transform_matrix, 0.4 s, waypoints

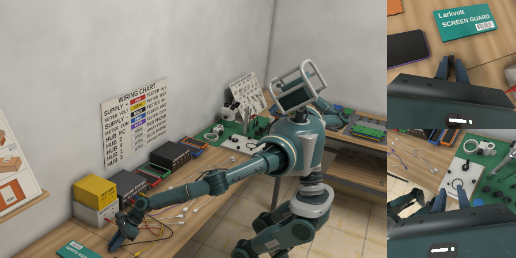R 291 -391 259, 54 40 -74, 59 -81 -1, 26. L 473 770 16, 32 59 -75, 88 -48 -1, 19. Base. Camera -373 1606 1087, 46 -78 -43, -85 -53 4
right matrix: 0.605 0.586 0.539 0.291 0.433 -0.810 0.395 -0.391 0.669 -0.006 -0.744 0.259; gripper: 0.026
left matrix: 0.366 0.876 0.316 0.473 0.651 -0.483 0.586 0.770 0.665 -0.009 -0.746 0.016; gripper: 0.019
base: 0.000 0.000 0.000

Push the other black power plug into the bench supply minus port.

right matrix: 0.605 0.586 0.539 0.292 0.434 -0.810 0.395 -0.390 0.668 -0.005 -0.744 0.259
left matrix: 0.369 0.875 0.312 0.474 0.646 -0.483 0.591 0.771 0.668 -0.017 -0.744 0.013; gripper: 0.000
base: 0.000 0.000 -0.001
